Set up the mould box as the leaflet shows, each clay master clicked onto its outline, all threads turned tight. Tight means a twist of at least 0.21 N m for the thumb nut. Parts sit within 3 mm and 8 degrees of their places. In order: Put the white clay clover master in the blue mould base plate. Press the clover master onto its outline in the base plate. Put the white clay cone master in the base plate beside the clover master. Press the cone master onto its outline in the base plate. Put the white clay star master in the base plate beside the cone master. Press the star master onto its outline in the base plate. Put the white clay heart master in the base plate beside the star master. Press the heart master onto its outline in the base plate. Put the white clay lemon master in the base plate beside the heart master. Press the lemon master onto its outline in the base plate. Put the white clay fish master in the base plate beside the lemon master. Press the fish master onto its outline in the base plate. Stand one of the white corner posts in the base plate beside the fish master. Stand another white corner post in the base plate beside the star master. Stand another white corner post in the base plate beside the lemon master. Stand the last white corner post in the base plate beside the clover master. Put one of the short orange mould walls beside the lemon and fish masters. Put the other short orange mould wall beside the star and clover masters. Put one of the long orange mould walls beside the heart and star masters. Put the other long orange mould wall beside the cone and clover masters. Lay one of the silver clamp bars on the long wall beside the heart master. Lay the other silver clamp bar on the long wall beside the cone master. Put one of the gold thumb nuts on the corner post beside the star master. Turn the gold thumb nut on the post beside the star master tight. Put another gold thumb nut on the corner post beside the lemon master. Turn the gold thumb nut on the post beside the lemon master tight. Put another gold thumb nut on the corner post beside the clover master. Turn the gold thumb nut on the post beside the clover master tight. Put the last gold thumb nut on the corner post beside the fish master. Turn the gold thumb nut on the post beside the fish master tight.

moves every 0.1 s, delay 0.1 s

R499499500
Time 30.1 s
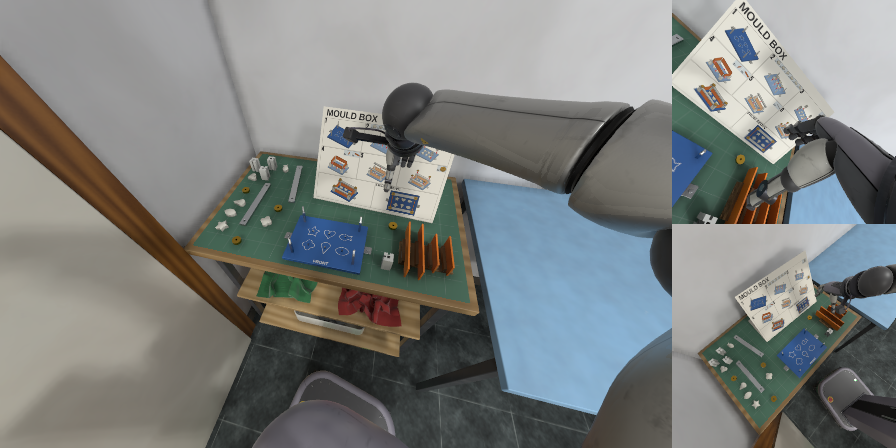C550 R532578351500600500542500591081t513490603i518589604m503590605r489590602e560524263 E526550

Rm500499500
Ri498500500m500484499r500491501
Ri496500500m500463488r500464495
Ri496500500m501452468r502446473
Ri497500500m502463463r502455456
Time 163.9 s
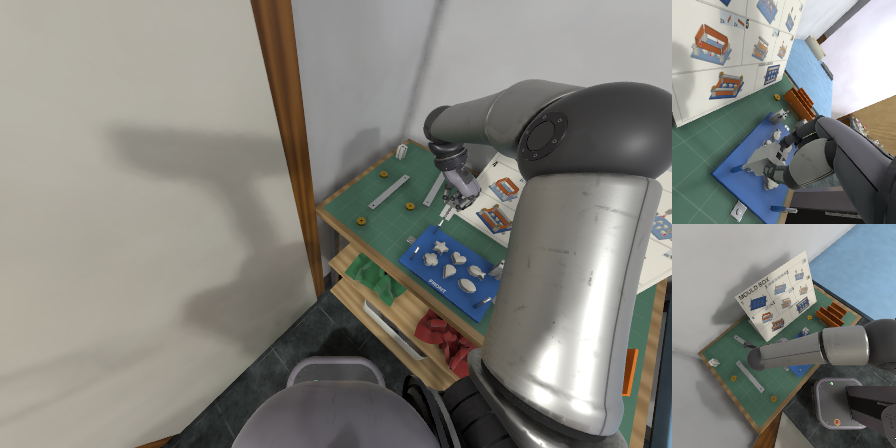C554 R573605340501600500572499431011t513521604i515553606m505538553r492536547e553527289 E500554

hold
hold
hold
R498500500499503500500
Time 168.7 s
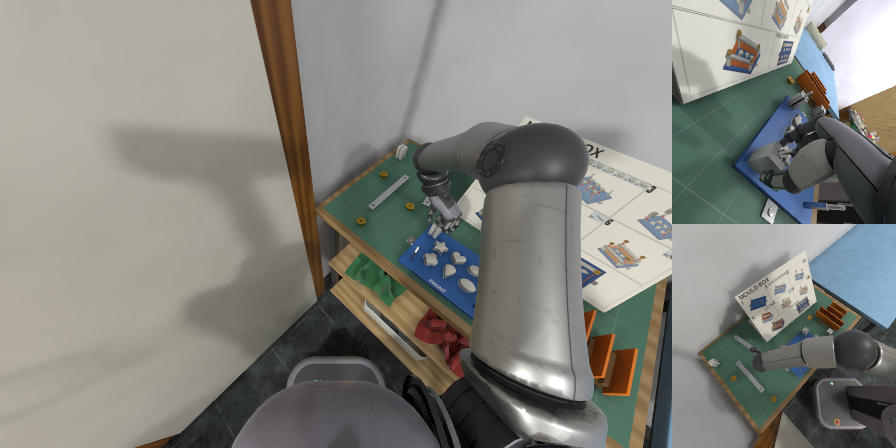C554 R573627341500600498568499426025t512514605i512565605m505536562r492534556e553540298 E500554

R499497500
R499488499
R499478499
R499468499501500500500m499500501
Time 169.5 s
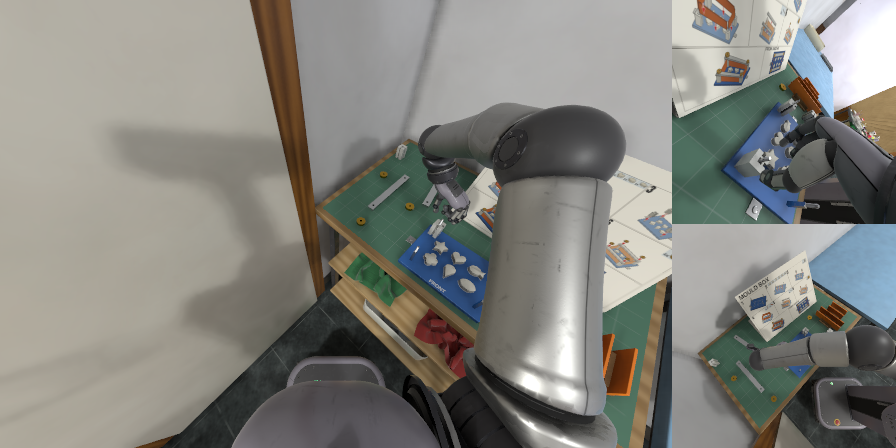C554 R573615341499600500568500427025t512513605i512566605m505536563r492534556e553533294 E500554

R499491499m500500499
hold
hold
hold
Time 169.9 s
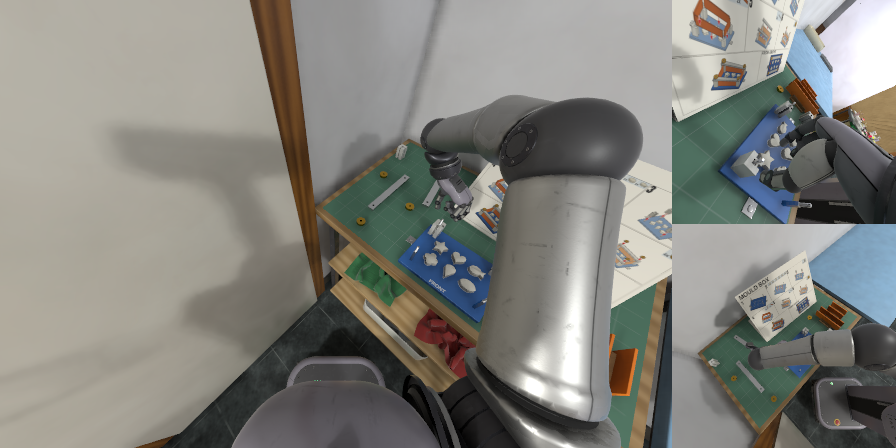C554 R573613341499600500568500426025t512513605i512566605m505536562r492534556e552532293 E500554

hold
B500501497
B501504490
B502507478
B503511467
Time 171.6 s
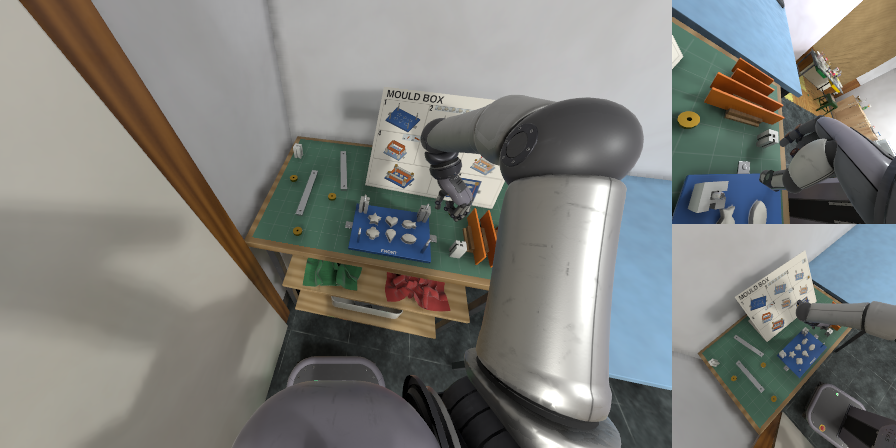C554 R573613341499600500568500426025t512513605i512566605m505536562r492534556e553532293 E500554

B505517447
B504514457
B503511467
B501508478
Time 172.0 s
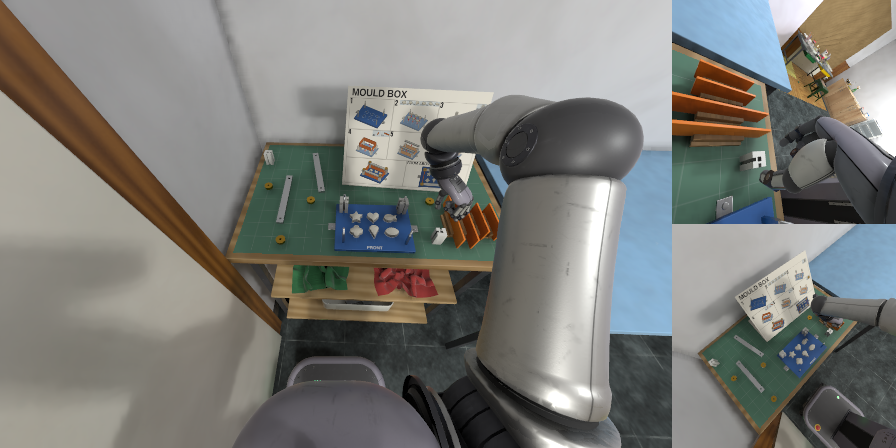C554 R573613341499600500568500426025t512513605i512566605m505536562r492534556e553532293 E500554

B500504490
hold
hold
hold
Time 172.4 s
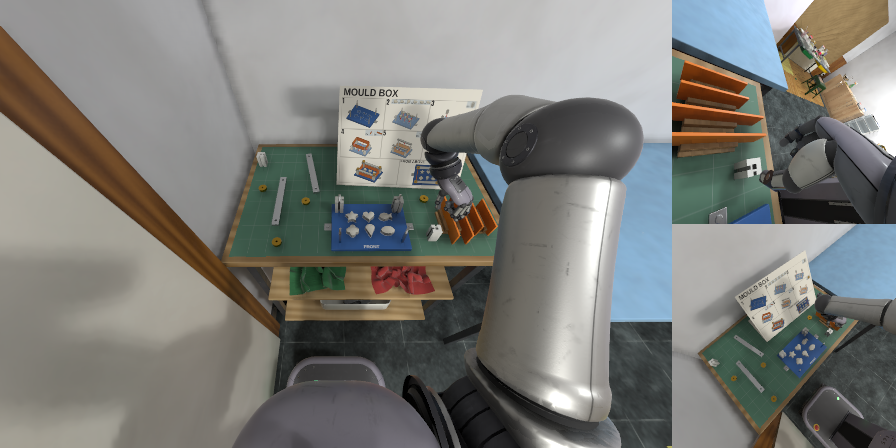C554 R573613341499600500568500426025t512513605i512566605m505536562r492534556e552532293 E500554

Re510502499
Re523505497
Re534509496
Re538513496
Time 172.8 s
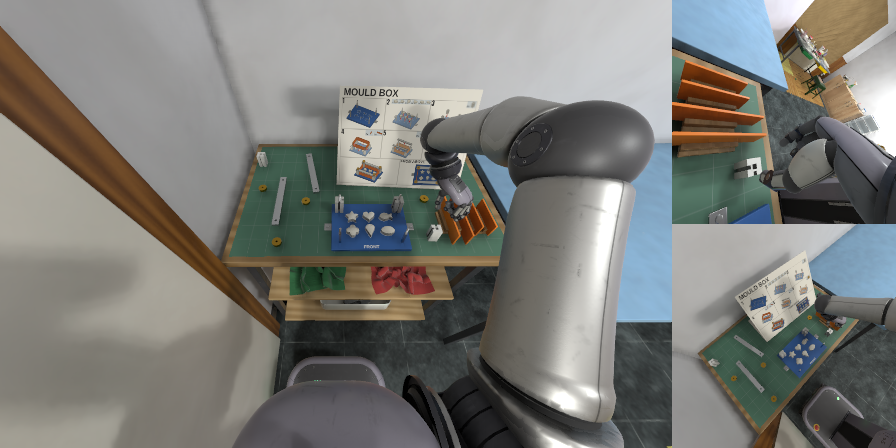C554 R573613341499600499568500427025t512513605i512566605m505536562r492534556e558533292 E500554

Re539517496
Re538521496
Re536524496
Re533526496
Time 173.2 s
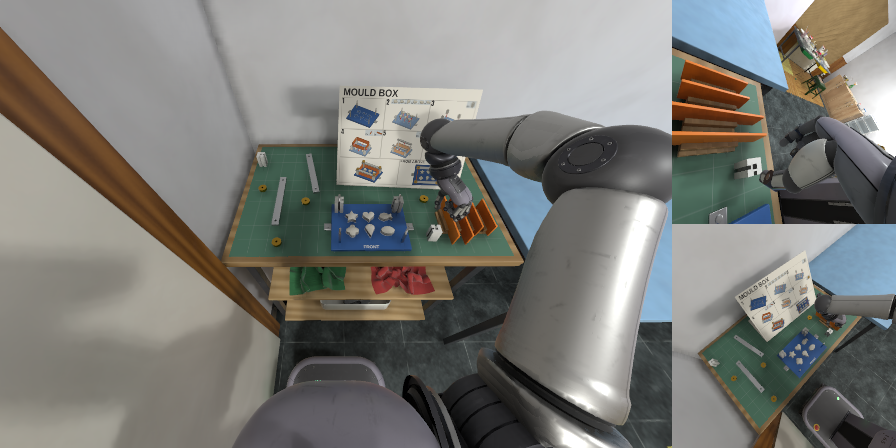C554 R573613341499600499568500427025t512513605i512566605m505536562r492534556e570539291 E500554

Re527524497
hold
hold
hold
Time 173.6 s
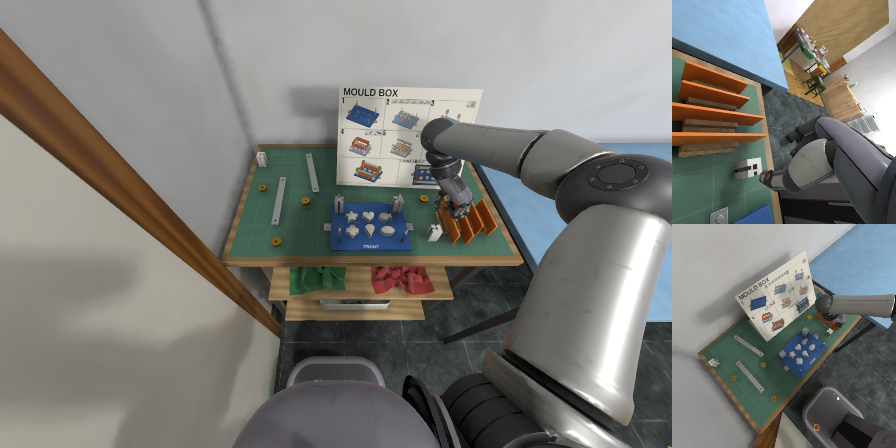C554 R573613341499600500568500426025t512513605i512566605m505536562r492534556e575544290 E500554

hold
hold
R499499499500499500500
R499499499500493500500
R498499498500486500500e497488496
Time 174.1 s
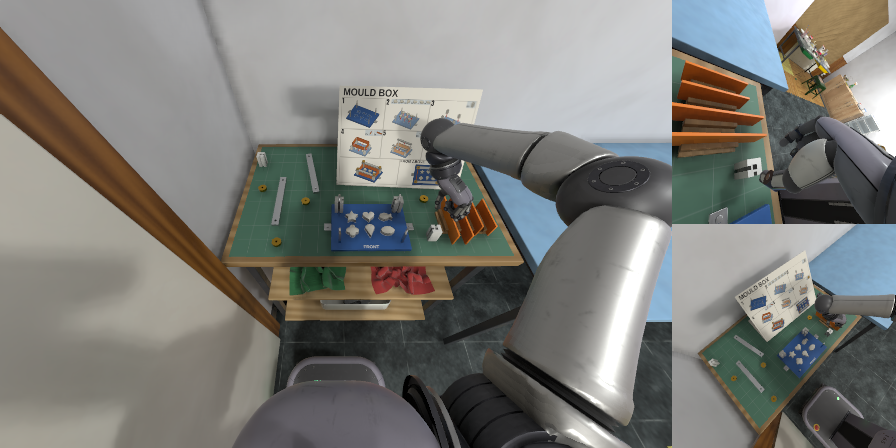C554 R573613341499600500569500428025t512513605i512566605m505536562r492534556e576545290 E500554

R498499497500476500500e494479492
R497499496500468499500
R497498496500462499500
R498500496500459500500
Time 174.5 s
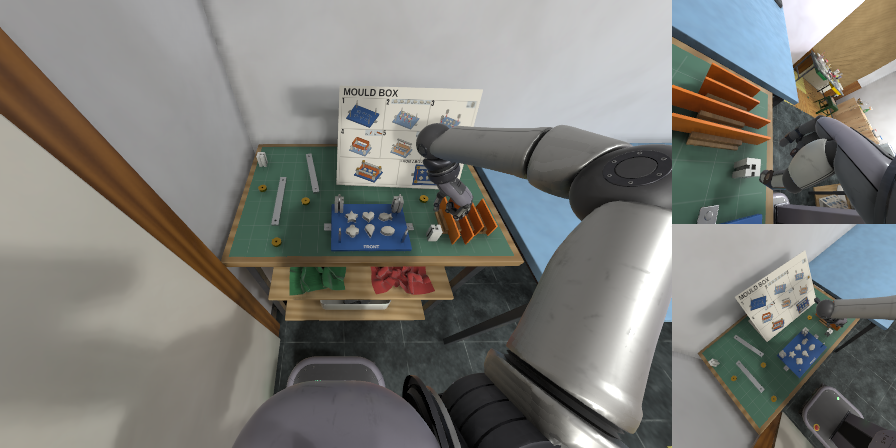C554 R572613340500600500587500451025t512513605i512566605m505536562r492534556e575538287 E500554

R498506496500459500500
R498513496500461500500e515496485
R497523496500470500500e512504493
R497529497500480500500e508509500
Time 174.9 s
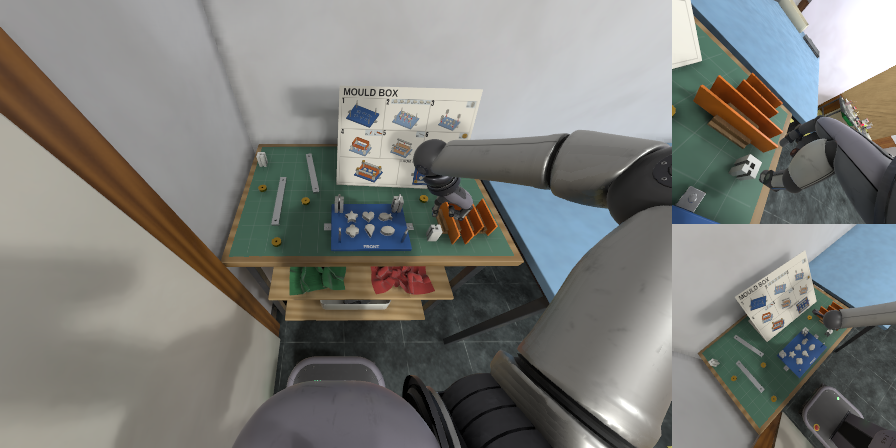C554 R572616339500600499600500491025t512513605i512566605m505536562r492534556e579536283 E500554

R498527499e503510505
R499520499
R499512500
R499507499
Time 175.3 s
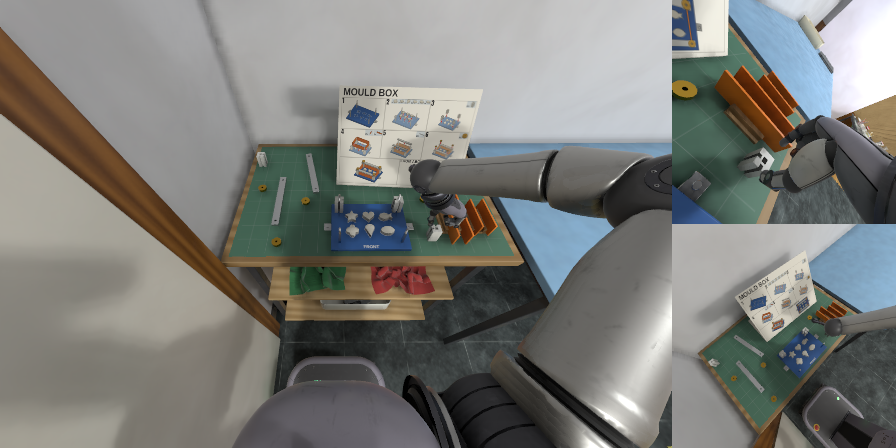C554 R572624339500600499600500500025t512513605i512566605m505536562r492534556e580538284 E500554

hold
hold
R499500499
R499500499
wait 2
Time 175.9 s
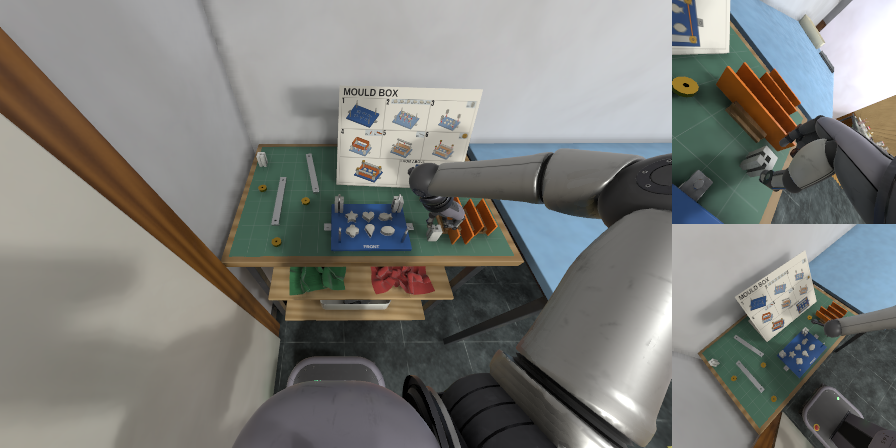C554 R572625339500600500600500500025t512513605i512566605m505536562r492534556e580539285 E500554

hold
R499506500
R500512500t500505500i500496500
R500515500i500495500
R500514500t500505500i500495500
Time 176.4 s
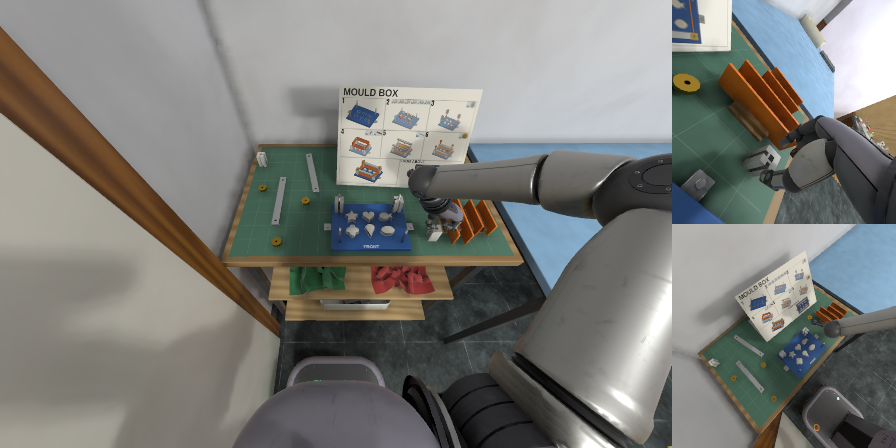C554 R572628339500600499600500500021t512516605i512563605m505536562r492534556e579540286 E500554

R499509500501500499500t500505500i500495500
Rt500505500i500495500
R499502499t500505500i500495500
Rt500505500i500495500
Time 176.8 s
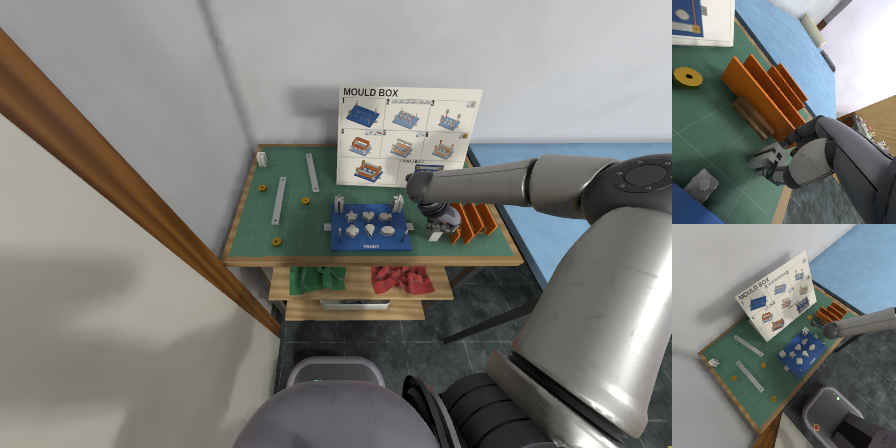C554 R572630339501600500600499500013t512521605i513558605m505536562r492534556e579541287 E500554

Rt500501500i500497500
Rt501506498i501494498m500500499r500500499
Rt501513496i502488496m500500498r500500498
Rt502518494i503484494m500500497r500500497
R499497500i502484495
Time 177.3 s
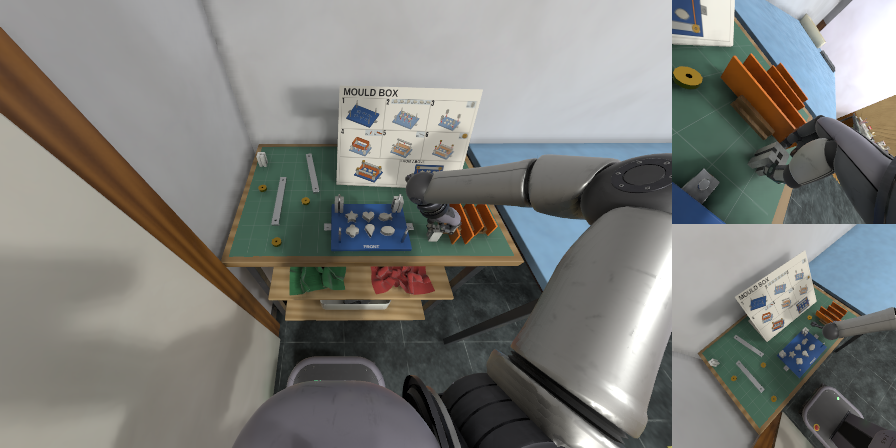C554 R572630339501600500600499500011t513523604i513556605m505536561r492534554e578541287 E500554

R499489500m500500497r500500498
R499478500m500500497r500500498e505492491
R498463499r500500498e507486485
R496451498
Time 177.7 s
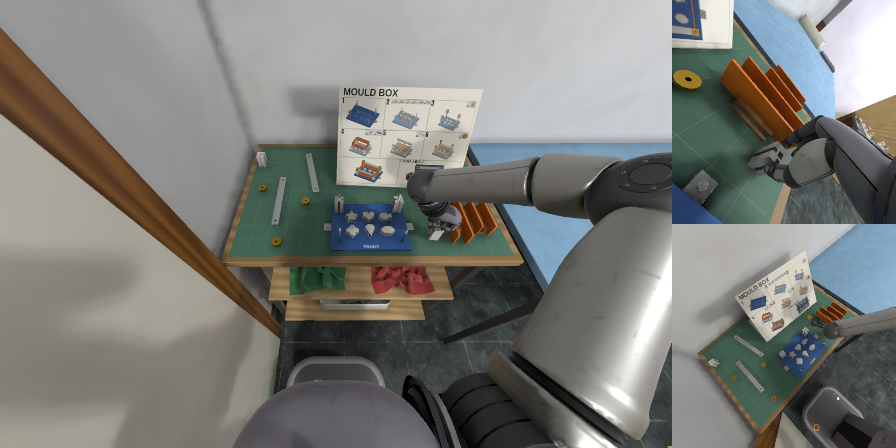C554 R572627339501600500600499500010t513524604i512556605m506536558r492534552e579539285 E500554

R488444496m500500497r500500498
R477446494500499500500
R462458491e487480494
R452474488m500501498r500501498e481485502
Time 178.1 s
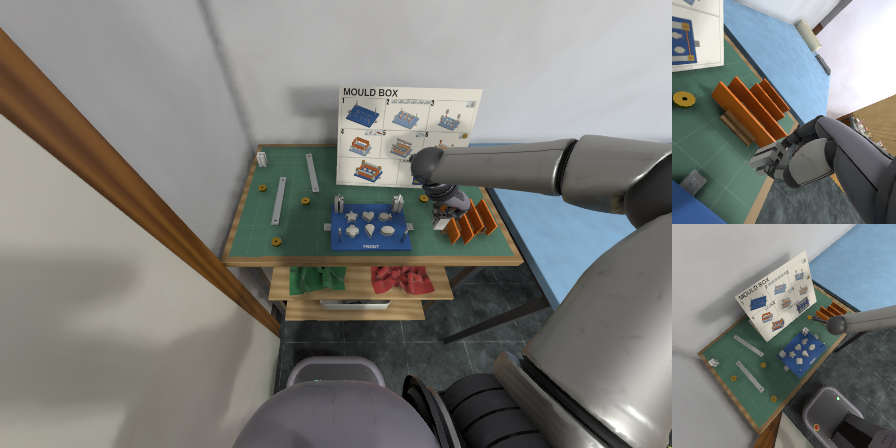C554 R568611338501600501600499501010t513524604i512556605m506536555r492534550e578532280 E500554

R450488488e478490508
R454497489e478493511
R466502492e482497510
R477504494500499500500t501515496r500501499e488499507
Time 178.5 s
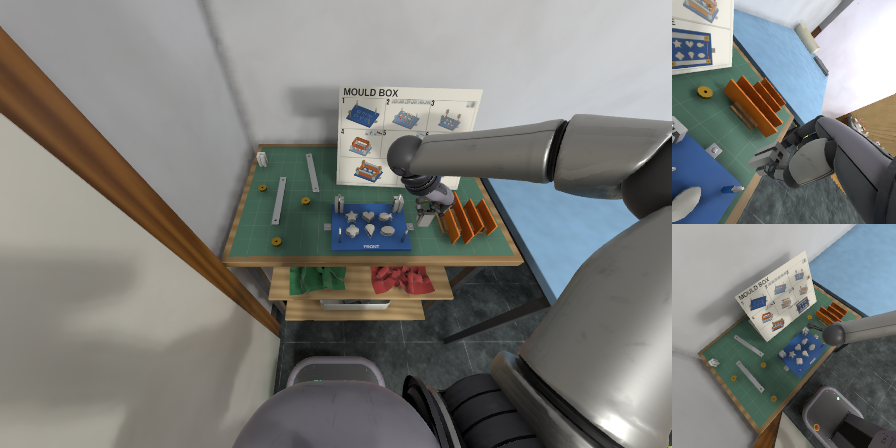C554 R553607335501600500600499501010t513524604i512556605m506537553r492535548e572529283 E500554

R487504497
R492503498
hold
hold
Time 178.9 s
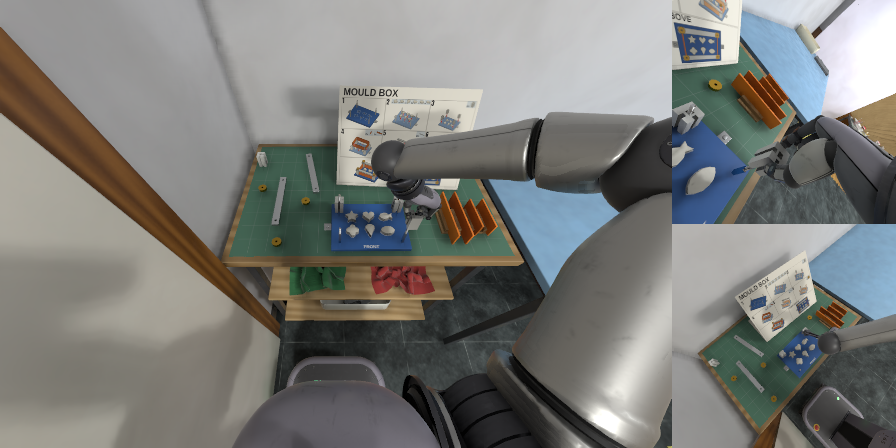C554 R549608334501600501600499502011t513523604i512555605m506537553r492536547e570529284 E500554

R498500499
hold
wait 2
R498501499500501500500
R497503499
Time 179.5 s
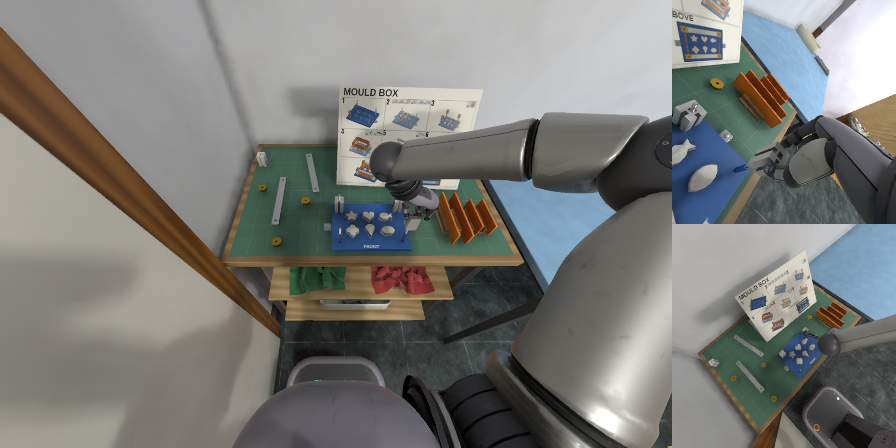C554 R549608333501600501600499502011t513523604i512555605m506537553r492536547e570529284 E500554

R497507499
R498511499
R499517499
R499522499
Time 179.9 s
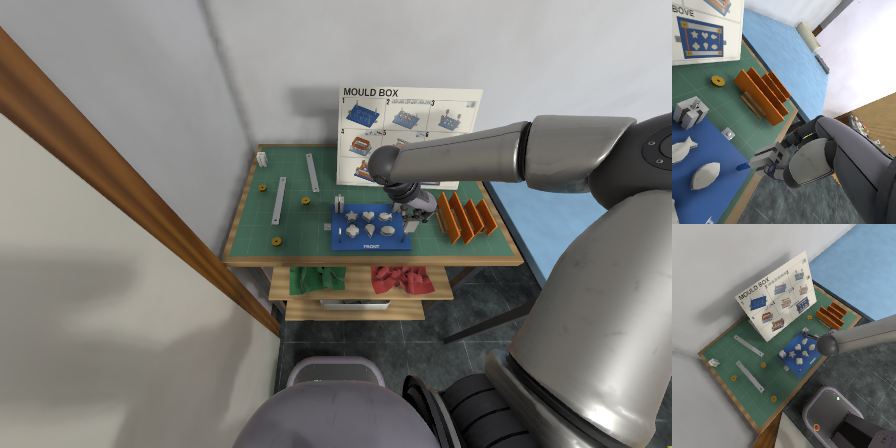C554 R548611333501600500600499501011t513523604i512555605m506537553r492536547e569530285 E500554

R500526499e498512511
R500528499e498514512
R500530499e498515512
R500529499e496514512
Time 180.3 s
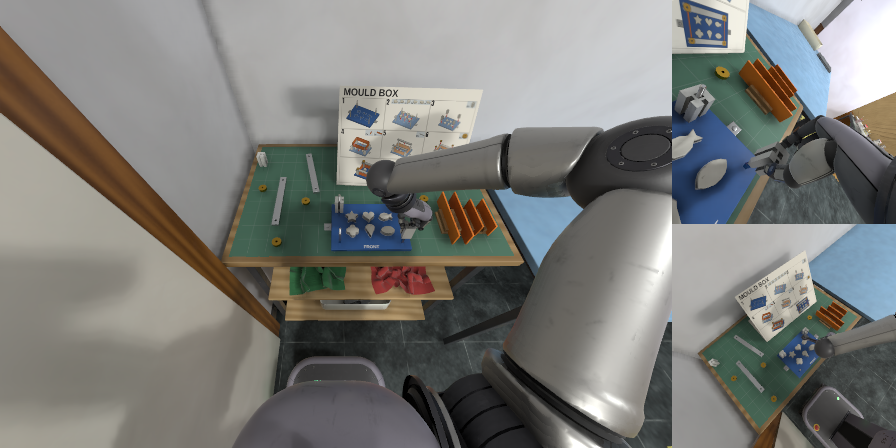C554 R548620333501600500600499501011t513523604i512555605m506537553r492536547e568534289 E500554

R500524499e496512510
R500518499e497509507
R500511499e498506504
Re499504503
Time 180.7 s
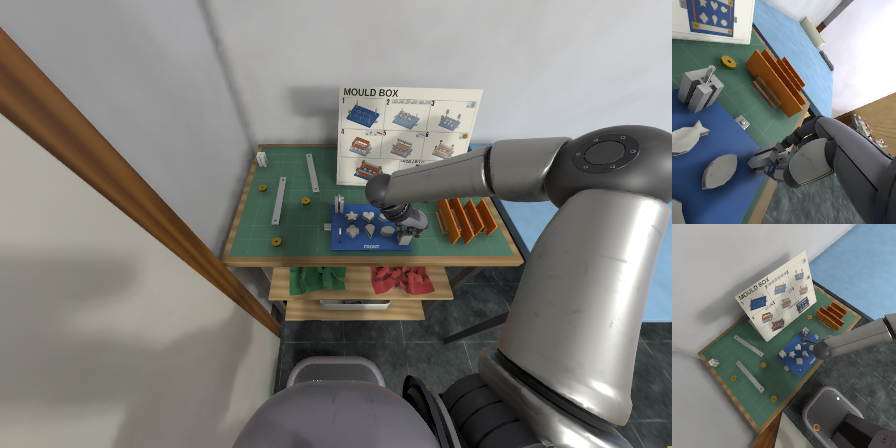C554 R548627333501600500600499501011t513523604i513555605m506537553r492536547e567537291 E500554

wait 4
Rt500508498i501492498
Rt501500500i500499500
Rt500498500i500502500
Rt500498500i500503500
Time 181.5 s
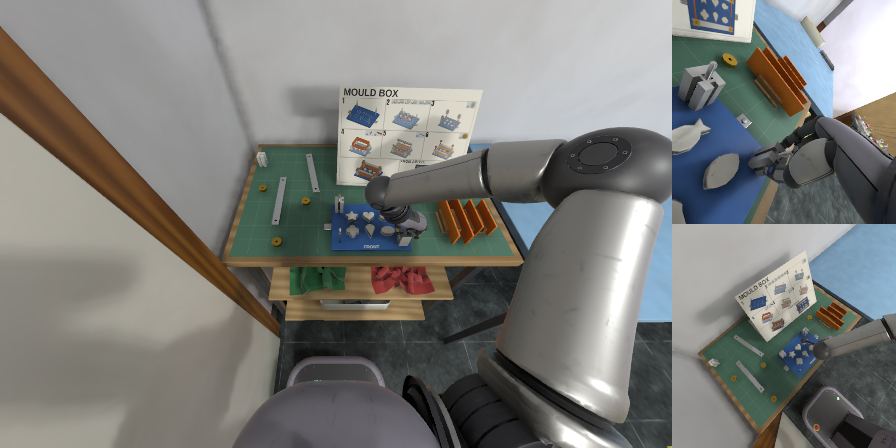C554 R549628333501600500600499501013t513521605i512556605m506537553r492536547e567538292 E500554

Rt500497500i500504500
R499499499t500493500i500507500m500500502r500499502
Rt500493500m500500505r500499504
Rt500495500m500499506r500500505
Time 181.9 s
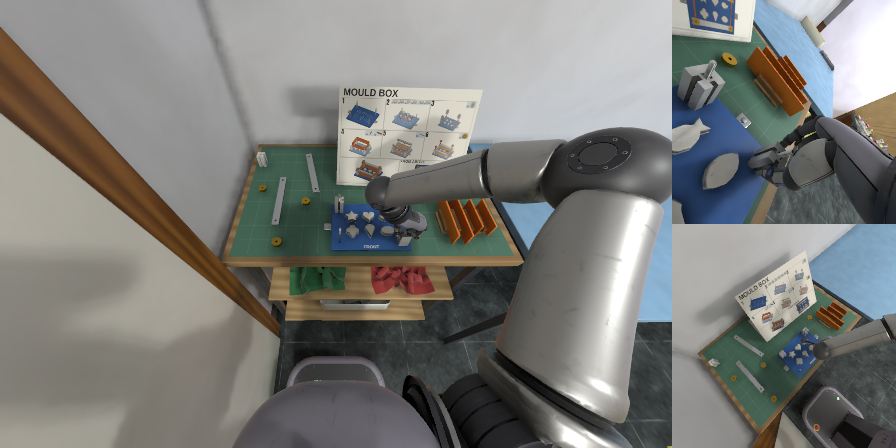C554 R548628333501600500600499501020t513517605i512561605m506537554r492535548e567538292 E500554

Rt500499500m500499506r500499505
Rm500500505r500499504
Ri500501500r500499503
Rr500500502
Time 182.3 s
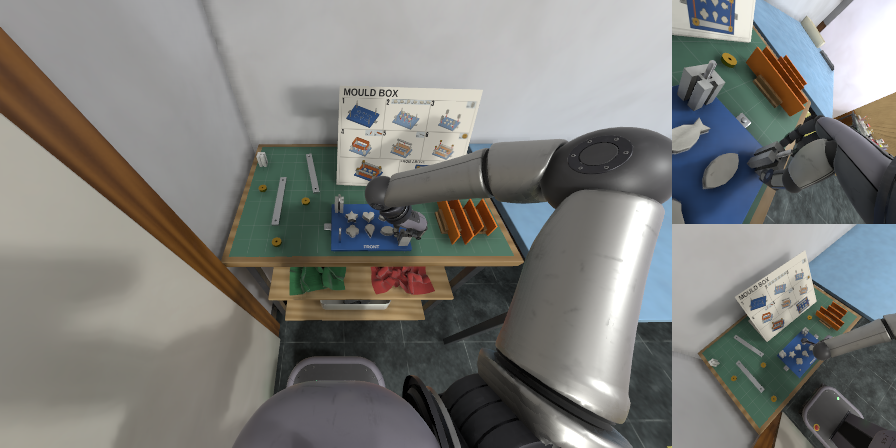C554 R548628333501600500600499501024t513514605i512564605m506537562r492534554e567538292 E500554

R499492499
R499481499
R499464499t500499500i500501500
R499447499e508478479
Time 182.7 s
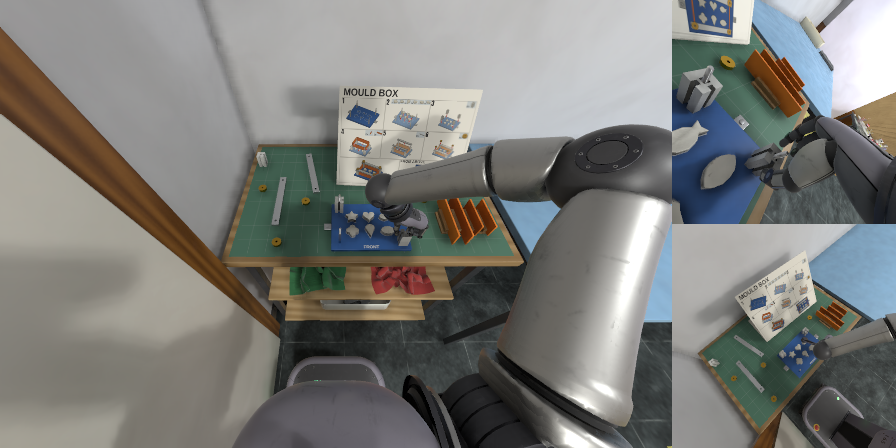C554 R548623333501600500600499501024t513514605i512565605m506537562r492534555e567535290 E500554

R501436494e512474472
R504432486e516473466
R510438472e522475459
R516451457e530480453
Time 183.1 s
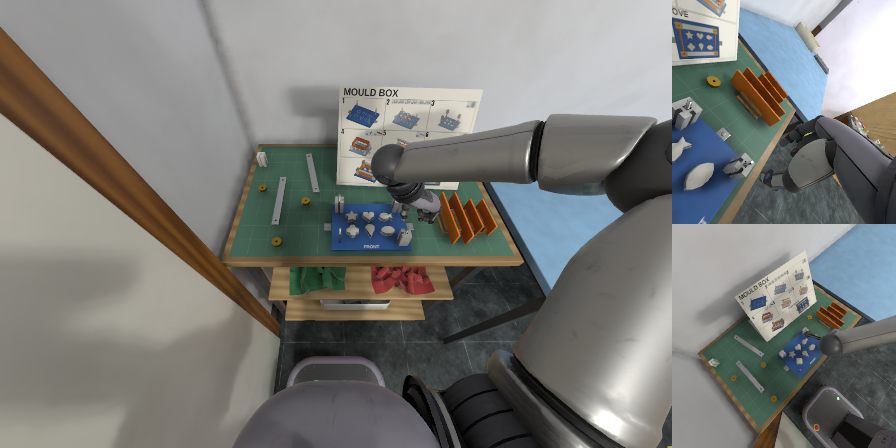C554 R550603330501600501600499501025t513513605i512565605m506537562r492534555e572527280 E500554

R521467444e537488449
R524482436e541498447
R525493435e542506448
R523498440e539513451
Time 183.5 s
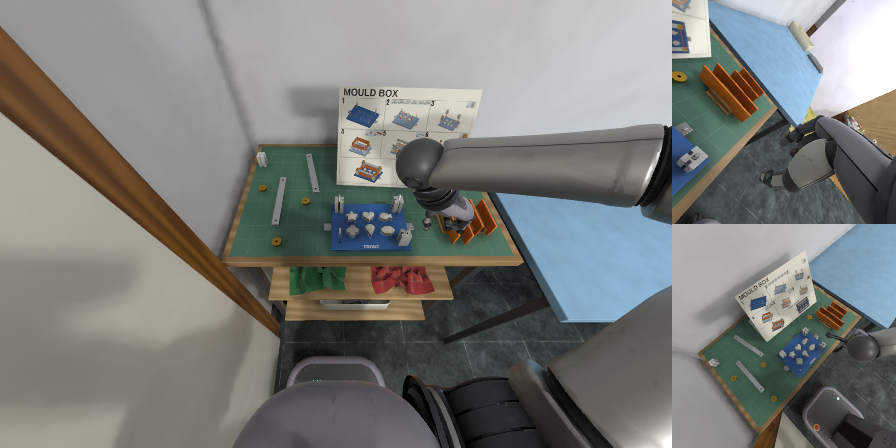C554 R557595312500600501600500501025t513513605i512565605m506537562r492534555e585524264 E500554

R518500450499500500500e533515459
R513500462e525515469
R508500475
hold
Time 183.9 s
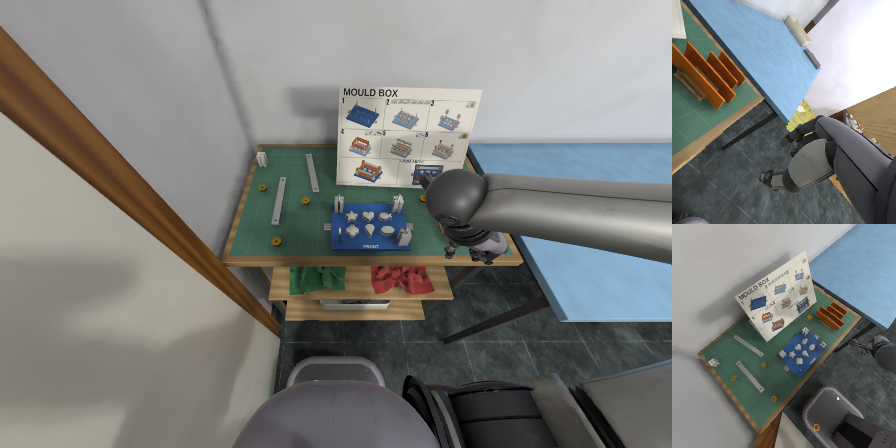C554 R563595298500600501600500501025t513513605i512565605m506537562r492534555e594529253 E500554

R501500494
R500500498
hold
hold
hold
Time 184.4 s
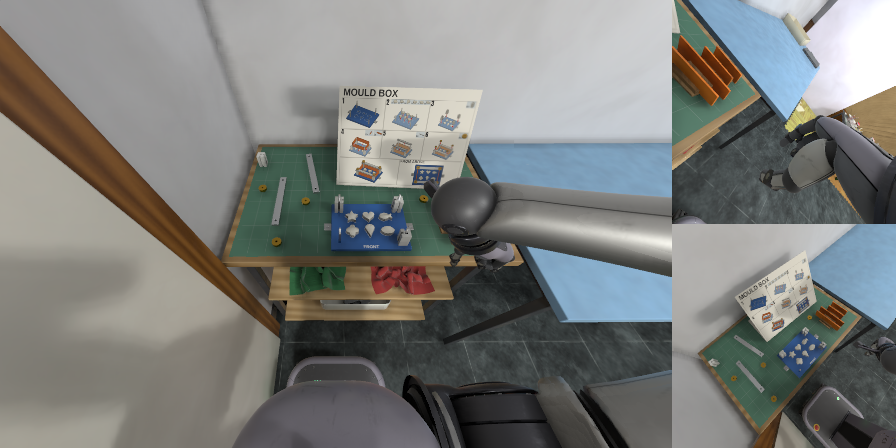C554 R563595297500600500600500501025t513513605i512565605m506537562r492534555e595529251 E500554

B500500504
B501498511
B502497520
B503495529
B504494538
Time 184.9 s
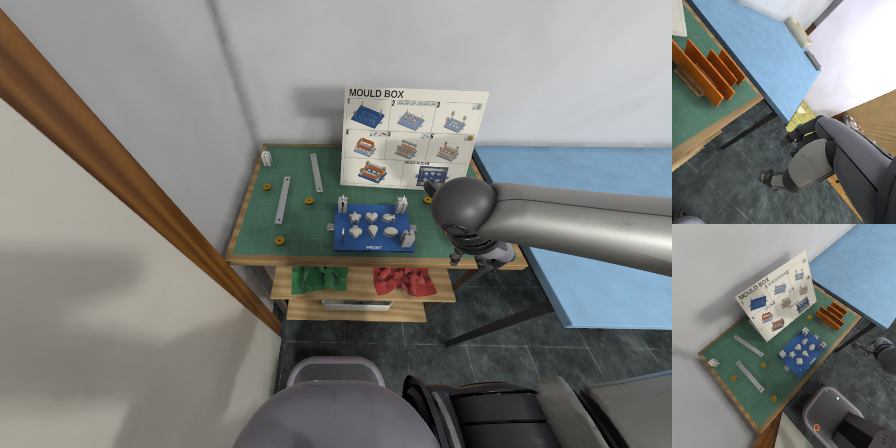C554 R563595297500600500600500501025t513513605i512565605m506537562r492534555e595530253 E500554

B504493545
B505493552
B506491558
B507490564
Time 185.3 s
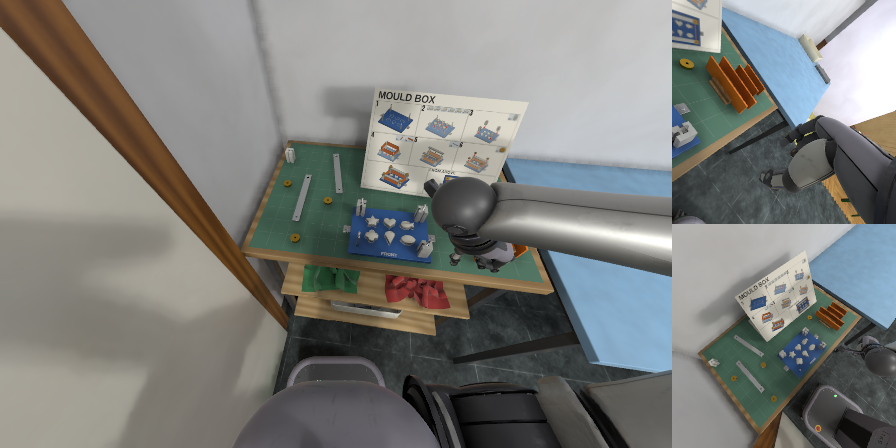C554 R563595297500600500600500501025t513513605i512565605m506537562r492534555e595529254 E500554

B507490570
B507489574
B508488578
B508488580
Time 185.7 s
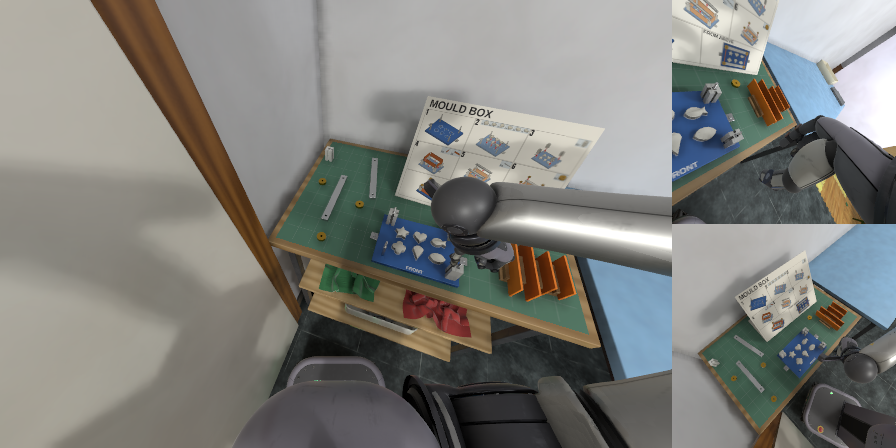C554 R563595297500600500600500501025t513513605i512565605m506537562r492534555e595529251 E500554

B508488582
B509488583
B509488584
B508488583
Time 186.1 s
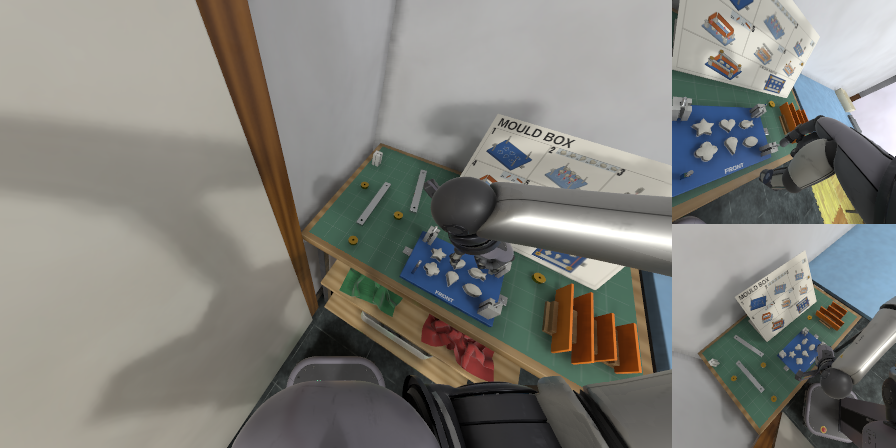C554 R563595297500600500600500501025t513513605i512565605m506537562r492534555e594529255 E500554

B508488581
B508488578
B508489574
B507489570
